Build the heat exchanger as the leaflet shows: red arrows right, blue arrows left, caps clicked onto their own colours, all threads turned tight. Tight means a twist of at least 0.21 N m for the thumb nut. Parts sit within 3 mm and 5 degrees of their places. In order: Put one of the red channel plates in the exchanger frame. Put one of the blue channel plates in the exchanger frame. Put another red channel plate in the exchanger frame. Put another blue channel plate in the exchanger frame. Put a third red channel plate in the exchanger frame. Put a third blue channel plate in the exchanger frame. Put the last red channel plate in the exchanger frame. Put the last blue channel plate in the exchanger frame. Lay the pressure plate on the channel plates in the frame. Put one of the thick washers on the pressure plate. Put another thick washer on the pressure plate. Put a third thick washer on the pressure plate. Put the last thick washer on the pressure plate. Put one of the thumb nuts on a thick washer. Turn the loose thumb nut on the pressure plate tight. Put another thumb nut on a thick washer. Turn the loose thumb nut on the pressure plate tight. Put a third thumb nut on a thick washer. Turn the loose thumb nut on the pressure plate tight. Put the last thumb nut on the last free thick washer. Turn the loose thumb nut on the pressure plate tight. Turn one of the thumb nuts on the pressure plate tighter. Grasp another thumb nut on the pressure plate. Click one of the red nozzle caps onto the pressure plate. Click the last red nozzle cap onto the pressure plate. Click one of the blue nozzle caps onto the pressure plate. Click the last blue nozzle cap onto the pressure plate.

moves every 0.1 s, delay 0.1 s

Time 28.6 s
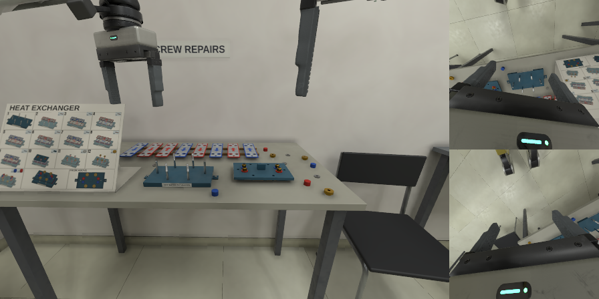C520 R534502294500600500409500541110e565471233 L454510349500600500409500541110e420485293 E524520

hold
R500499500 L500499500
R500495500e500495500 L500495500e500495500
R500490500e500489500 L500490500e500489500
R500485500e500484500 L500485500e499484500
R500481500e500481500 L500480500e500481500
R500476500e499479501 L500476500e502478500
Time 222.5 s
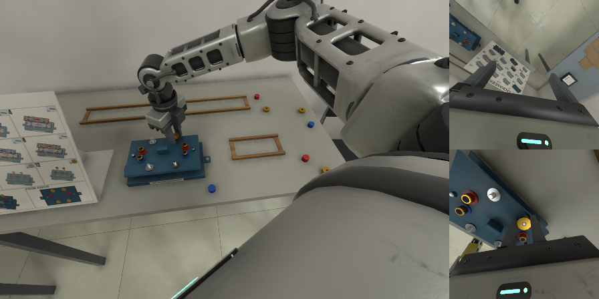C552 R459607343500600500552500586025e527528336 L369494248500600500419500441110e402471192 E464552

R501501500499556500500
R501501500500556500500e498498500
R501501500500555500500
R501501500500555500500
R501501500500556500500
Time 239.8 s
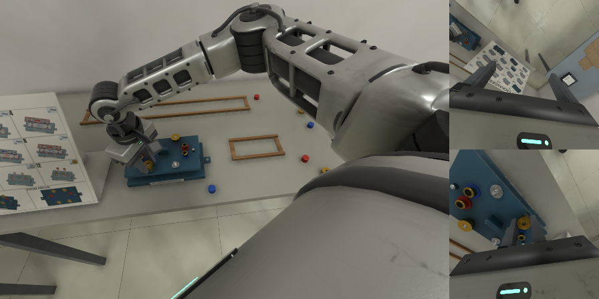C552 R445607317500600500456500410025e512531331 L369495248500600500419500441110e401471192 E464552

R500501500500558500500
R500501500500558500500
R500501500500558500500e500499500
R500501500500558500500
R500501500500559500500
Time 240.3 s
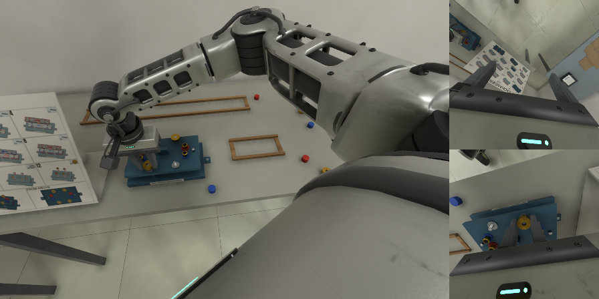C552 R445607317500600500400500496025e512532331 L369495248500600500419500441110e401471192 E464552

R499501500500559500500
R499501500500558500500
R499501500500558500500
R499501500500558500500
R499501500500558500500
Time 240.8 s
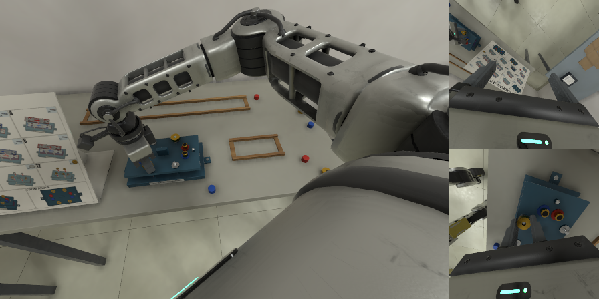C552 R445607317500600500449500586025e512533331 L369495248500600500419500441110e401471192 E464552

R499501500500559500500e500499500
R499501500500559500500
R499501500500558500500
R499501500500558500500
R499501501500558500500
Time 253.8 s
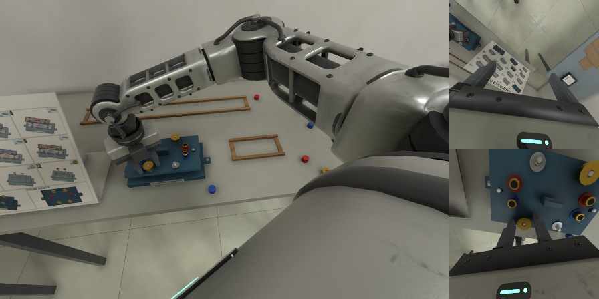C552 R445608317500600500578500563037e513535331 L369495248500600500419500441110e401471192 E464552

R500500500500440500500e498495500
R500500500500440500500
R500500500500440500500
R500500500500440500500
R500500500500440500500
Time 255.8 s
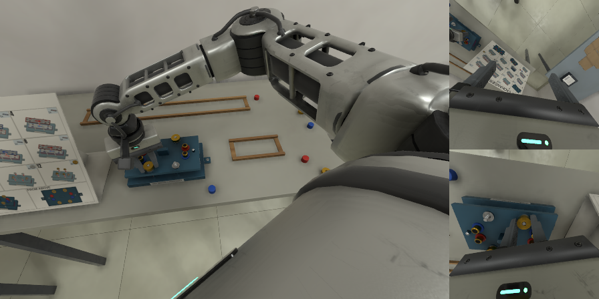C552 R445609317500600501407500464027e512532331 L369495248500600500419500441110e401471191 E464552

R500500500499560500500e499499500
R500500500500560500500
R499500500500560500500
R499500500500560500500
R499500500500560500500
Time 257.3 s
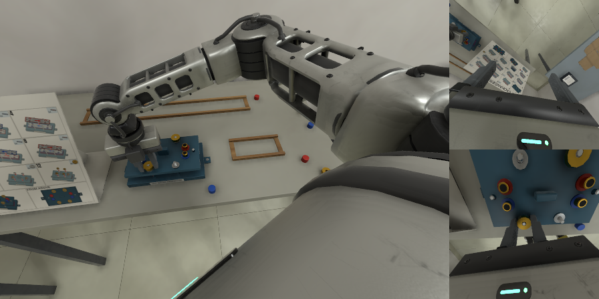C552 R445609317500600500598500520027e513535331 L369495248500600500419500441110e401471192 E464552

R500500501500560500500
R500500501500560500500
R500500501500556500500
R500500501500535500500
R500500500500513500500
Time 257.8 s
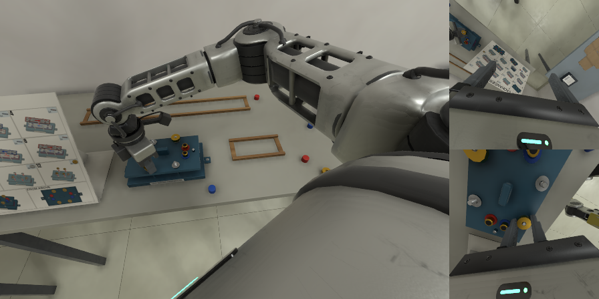C552 R445609317500600500564500423027e514537331 L369495248500600500419500441110e401471192 E464552

hold
hold
R500500500500476500510
R500500500500451500500e497494500
R500500500500441500500
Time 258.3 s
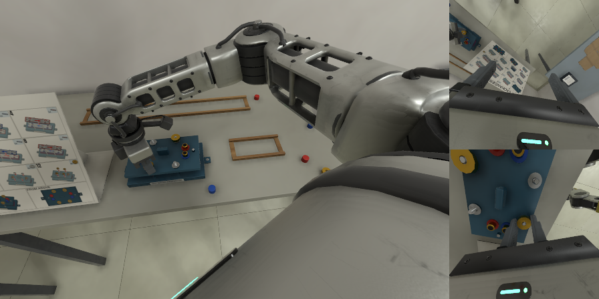C552 R445609317500600500565500424034e514537331 L369495248500600500419500441110e401471192 E464552

R500500500500440500500
R500501500500440500500
R500500500500440500500
R500500500500440500500
R500500500500440500500
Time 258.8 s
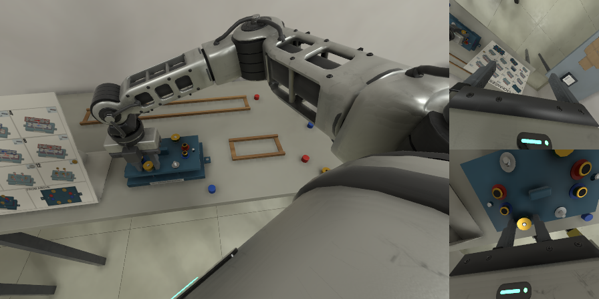C552 R445609317500600500597500523037e513535331 L369495248500600500419500441110e401471192 E464552

R500500500500441501500
R500500500500441501500
R500500501500440500500
R500500500500440500500
R500500500500440500500e499495500
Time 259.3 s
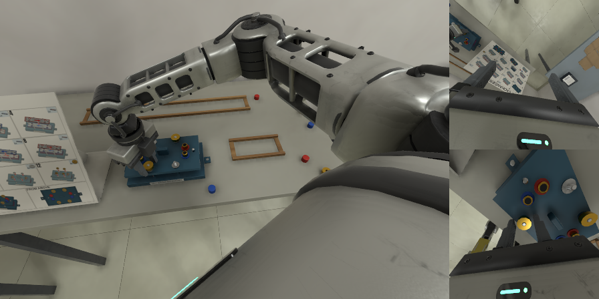C552 R445609317500600500523500597037e513534331 L369495248500600500419500441110e401471192 E464552

R500500500500440500500
R500500500500441500500
R500500500500441500500
R500500500500440500500
R500500500500440500500
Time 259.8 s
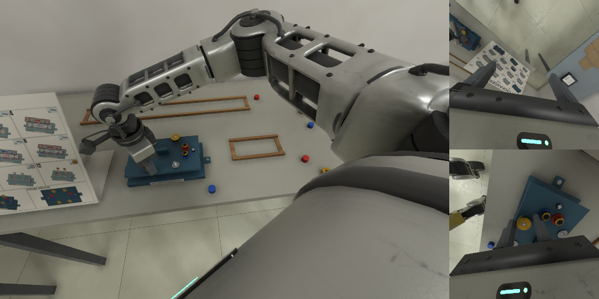C552 R445609317500600500424500565037e512533331 L369495248500600500419500441110e401471192 E464552

R500500500500440500500
R500500500500440500500
R500500500500440500500
R500500500500441500500
R500500500500441500500
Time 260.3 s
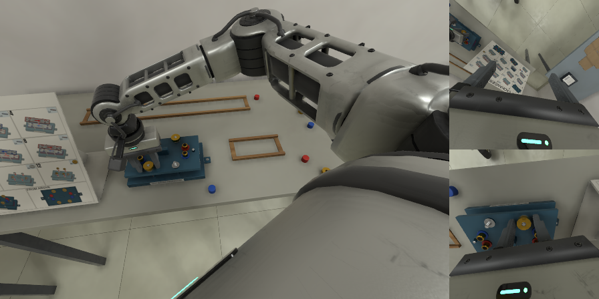C552 R445609317500600500408500461037e512533331 L369495248500600500419500441110e401471192 E464552

R500500500500448500463
R500500500500488500500e499497500
R500500500500531500500
R500500500500553500500
R500500500500558500500
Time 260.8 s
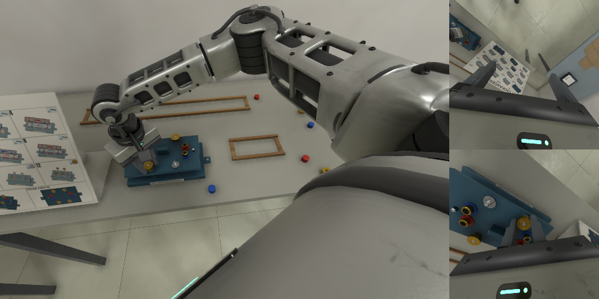C552 R445609317500600500432500427026e512532331 L369495248500600500419500441110e401471192 E464552

R500500500500558500500
R500500500500557500500
R500500500500557500500
R500500500500558500500e500498500
R500500500500558500500
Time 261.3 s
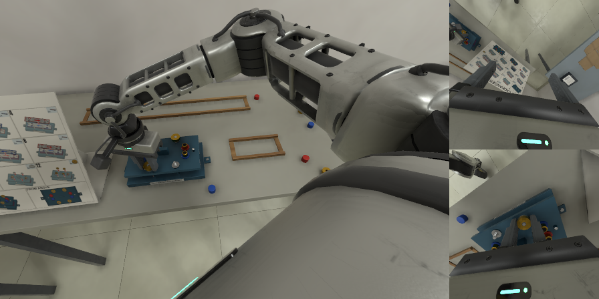C552 R445609317500600500403500523026e512533331 L369495248500600500419500441110e401471192 E464552

R500500500500558500500
R499500500500557500500
R499500500500557500500
R499500500500558500500
R499500500500558500500
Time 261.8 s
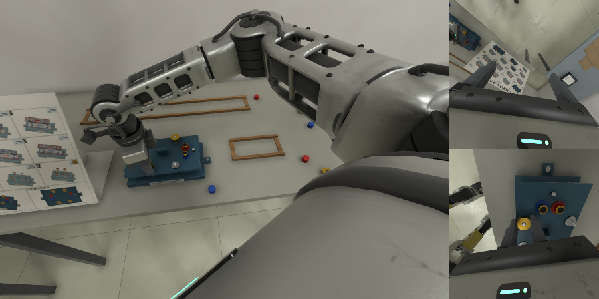C552 R445609317500600500472500596026e512533331 L369495248500600500419500441110e401471192 E464552

R499500500500558500500
R500500500500559501500
R500500500500559501500e502498501
R501500500500558500500
R500500500500558499500
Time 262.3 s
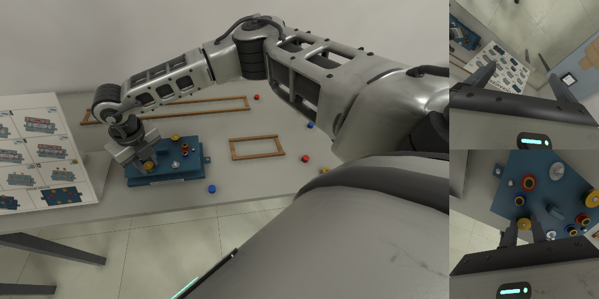C552 R445609317500600500571500571026e513534331 L369495248500600500419500441110e402471192 E464552

R500500500500558500500
R499500500500558500500
R500500500500555500500
R500500500500535500500
R499500500500513500500
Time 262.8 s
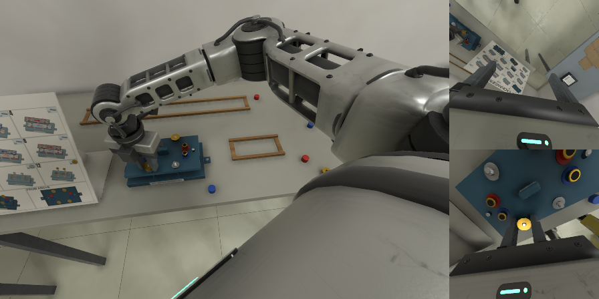C552 R445609317500600500597500475026e513535331 L369495248500600500419500441110e401471192 E464552

hold
hold
R499500500500516500500
R499500500500529500500
R499500500500523500500
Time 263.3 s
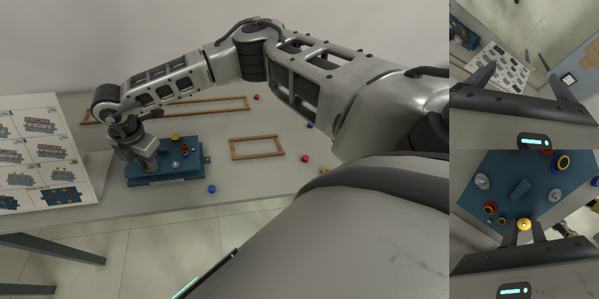C552 R445609317500600500591500458027e513536331 L369495248500600500419500441110e401471192 E464552

hold
R499500500500502501500
hold
hold
R500500500500516500500
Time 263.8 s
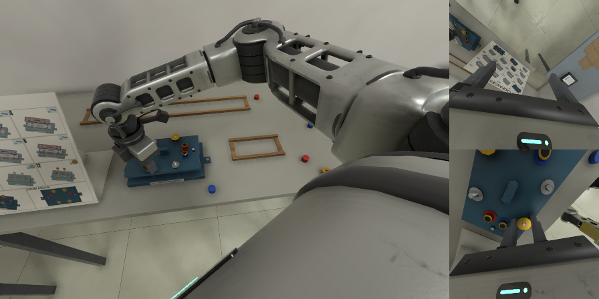C552 R445609317500600500580500440027e513536331 L369495248500600500419500441110e401471192 E464552

R500500500500529500500
R500501501500522500500
hold
hold
hold
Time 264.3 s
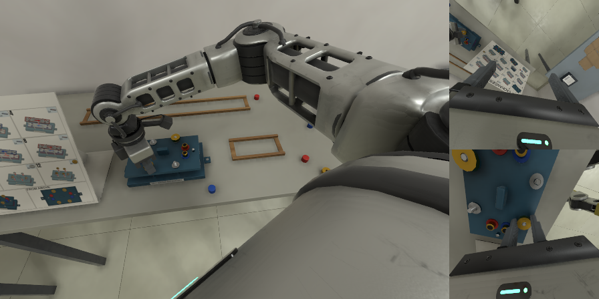C552 R445609317500600500560500420026e513537331 L369495248500600500419500441110e401471192 E464552

R500500500500479500511
R500500500500459500500
R500500500500450500500e498494500
R500500500500450500500
R500500500500450500500
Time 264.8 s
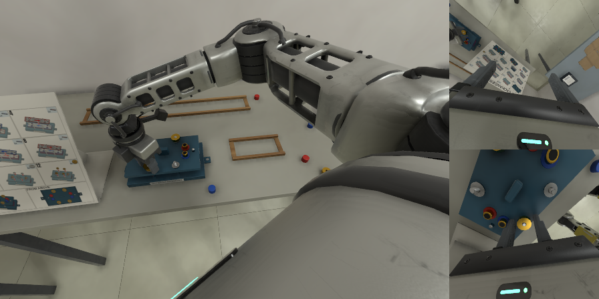C552 R445609317500600500590500456037e513536331 L369495248500600500419500441110e401471192 E464552

R500501500500450500500
R500500500500449500500
R500500500500449500500
R500500500500450500500
R500500500500457500463
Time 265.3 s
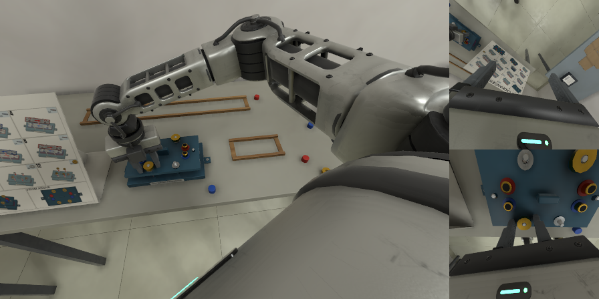C552 R445609317500600500589500546037e513535331 L369495248500600500419500441110e401471192 E464552

R500500500500488500500
R500500500500522500500
R500500500500539501500
R500500500500543500500
R500500499500543500500e500500500
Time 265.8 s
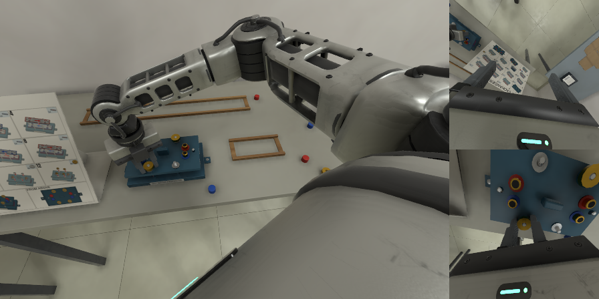C552 R445609317500600500586500550026e513535331 L369495248500600500419500441110e401471192 E464552

R500500500500540500500
R500500500500526500500
hold
hold
hold
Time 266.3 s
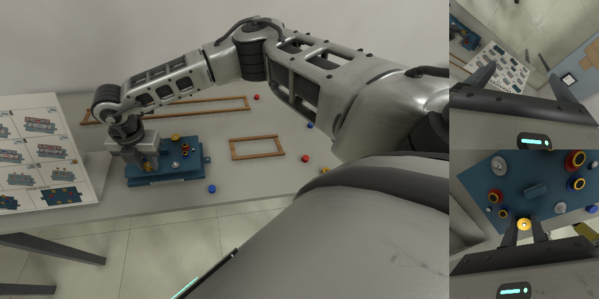C552 R445609317500600500600500499027e513535331 L369495248500600500419500441110e401471192 E464552

R500500500500516500500
R500500500500529500500
R500500500500522500500
hold
hold
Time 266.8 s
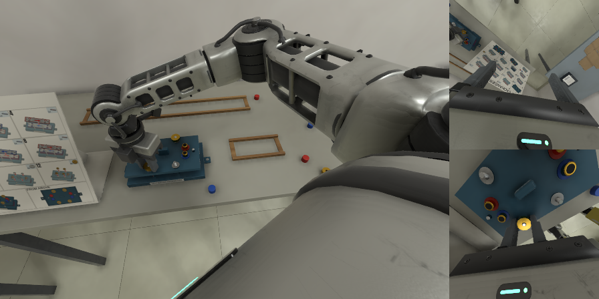C552 R445609317500600500596500473026e513536331 L369495248500600500419500441110e401471192 E464552

hold
R500500500500517500500
R500500500500529500500
R500501500500523500500
hold
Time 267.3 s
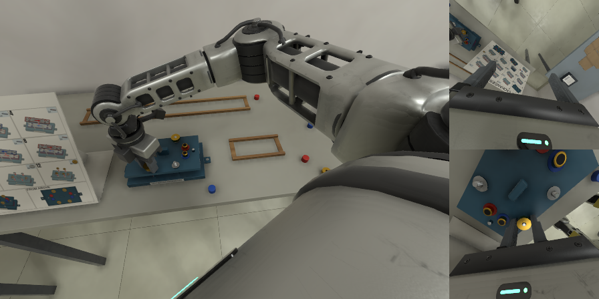C552 R445609317500600500588500453027e513536331 L369495248500600500419500441110e401471192 E464552

hold
hold
R500500500500501500510
hold
R500500500500500500500
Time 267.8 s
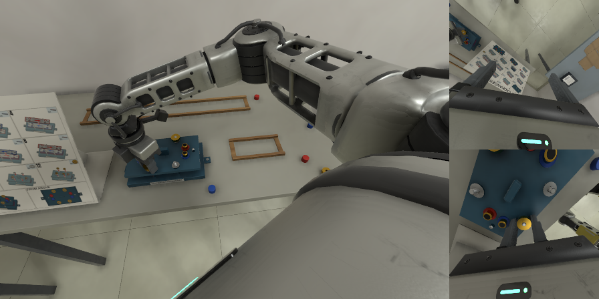C552 R445609317500600500584500446037e513537331 L369495248500600500419500441110e401471192 E464552

hold
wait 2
R500496500
R500490500
R500481500
R503474500500498500500e503484503
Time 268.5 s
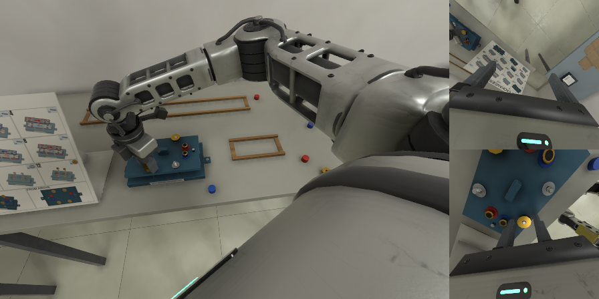C552 R445606317500600500584500446037e514536331 L369495248500600500419500441110e401471192 E464552

R511472500500492500500e512482506
R522477501500485500509e523483509
R537488502500476500500e536490511
R550497503500467500500
R558504502500461499500
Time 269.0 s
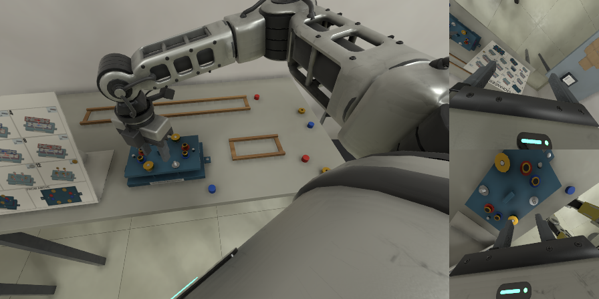C552 R457595317500600500596500471046e523528335 L369495248500600500419500441110e402471192 E464552

R561508502500459499500
R562509502500458499500
R563509502499458499500
R563509502499458500500
R563509503500458500500
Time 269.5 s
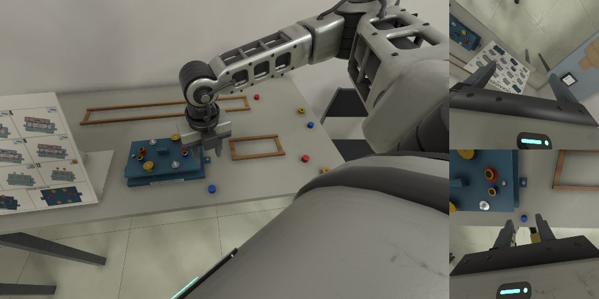C552 R490599319500600500589500545046e555528336 L369495248500600500419500441110e401471192 E464552

R563509503500458499500
R563508502500457499500
R563508502500457500500
R563509502500458500500
R561509503500459499500
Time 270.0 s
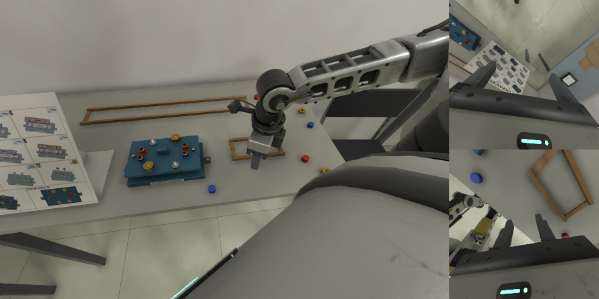C552 R524604320499600500531500595046e590528319 L369495248500600500419500441110e401471192 E464552

R560508503500459499500e542498441
R560508502500459500500e534495441
R560508502500459500500e525483447 Le500499500
R560509503500459499500e517475456
R559509503500460499500e510479463
